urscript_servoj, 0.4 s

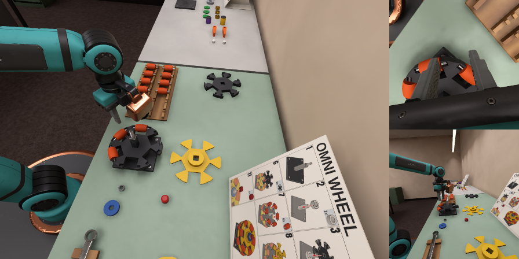R joints -28 -23 127 -1 75 64, 375 163 86, 0 -1 -100, 59 80 -1, 42. Camera 590 -260 581, 3 60 -80, 100 2 5
servoj([-0.4837, -0.3963, 2.2251, -0.0097, 1.3161, 1.1214])
rq_move(159)

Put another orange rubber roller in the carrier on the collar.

servoj([-0.6671, -0.2865, 2.1543, 0.0011, 1.2746, 0.9339])
